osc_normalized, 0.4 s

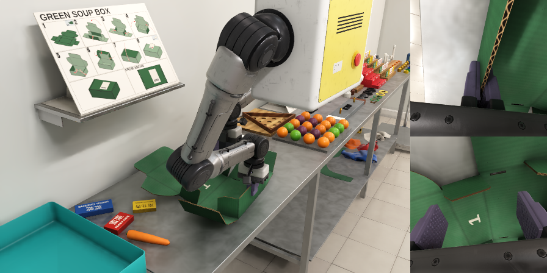R 380 -151 120, 0 0 -100, -99 -17 0, 94. L 198 -59 55, 1 -1 -100, 98 18 1, 3. Base. Camera -441 942 763, 60 -70 -39, -76 -65 0

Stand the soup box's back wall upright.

[0.085, 0.020, -0.001, 0.000, 0.000, 0.000, -1.00, 0.001, 0.003, -0.003, 0.000, 0.000, 0.000, 1.00, 0.000, 0.000, 0.000]
